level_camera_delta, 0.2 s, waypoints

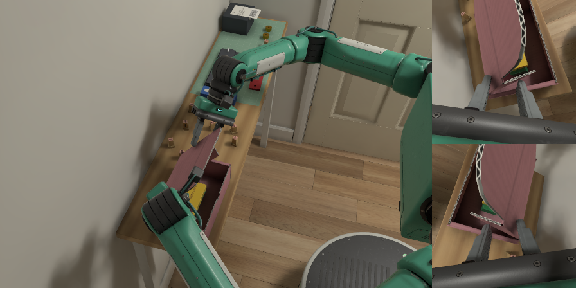R -34 832 765, -34 79 -51, -88 -46 -11, 39. L -95 826 562, -1 79 61, 67 46 -58, 39. Base. Camera 975, 0 74 68, 100 0 0

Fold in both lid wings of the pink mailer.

R508514499503500508498 L507511496503500509498 B500500500
